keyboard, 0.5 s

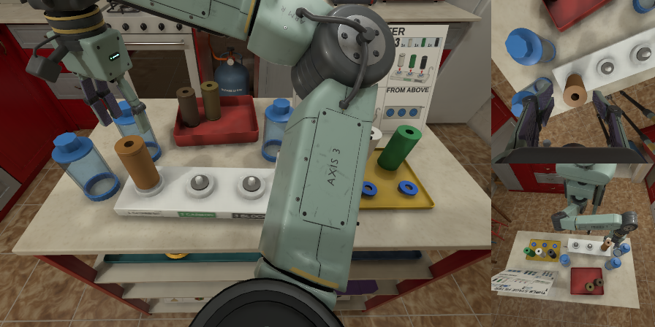R -222 255 342, 0 100 1, 91 0 -41, 68. Base. Head 13 48. Camera 473, 0 74 67, 100 0 0

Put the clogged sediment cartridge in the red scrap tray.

> a3 f15 s16
